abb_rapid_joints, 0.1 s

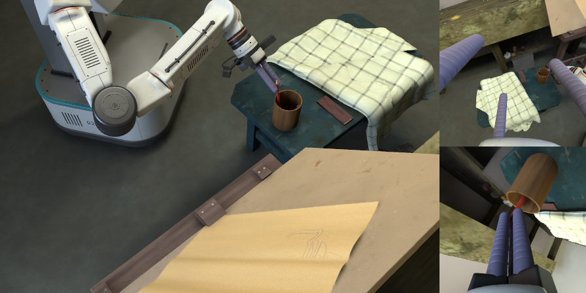R joints 53 47 114 120 -22 116 140, 651 -221 508, 70 -29 -65, -57 32 -76, 9. L joints 139 61 59 124 80 23 26, 624 82 858, 66 -68 -31, -71 -70 2, 116. Torso joints 325. Camera 723 -1061 1463, -15 53 -83, 97 25 -2
T_ROB_R: MoveAbsJ [53.0,47.4,113.6,120.4,-21.5,115.6,139.8], vmax, fine, tool0;
T_ROB_R: g_MoveTo 9.0;
T_ROB_L: MoveAbsJ [139.2,61.4,58.7,123.5,80.3,23.0,26.1], vmax, fine, tool0;
T_ROB_L: g_MoveTo 116.0;
Set_torso [325.3];

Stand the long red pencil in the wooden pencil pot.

T_ROB_R: MoveAbsJ [52.5,47.3,113.4,120.2,-21.8,114.9,140.4], vmax, fine, tool0;
T_ROB_R: g_MoveTo 0.2;
